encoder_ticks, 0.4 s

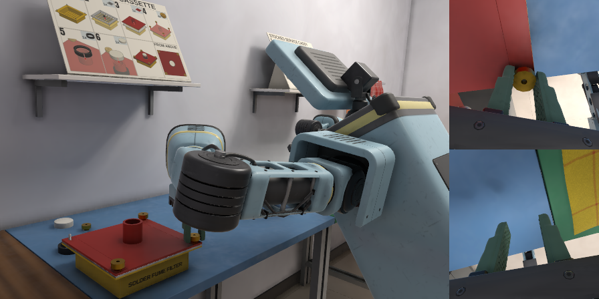R joints 132 51 -87 130 -80 94 -96, 397 -199 91, 0 -1 -100, -9 -100 1, 35. L joints 41 96 1 135 101 -92 24, 343 387 86, 0 0 -100, -37 -93 0, 24. Torso joints 304. Base. Camera -242 947 410, 66 -74 -15, -74 -67 4
3552,2630,1054,3523,1140,3120,954,35,2517,3140,2065,3586,3193,998,2316,24,304,0,0,2048

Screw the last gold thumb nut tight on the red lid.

3552,2630,1054,3523,1140,3120,954,35,2517,3140,2065,3586,3193,998,2317,38,304,0,0,2048
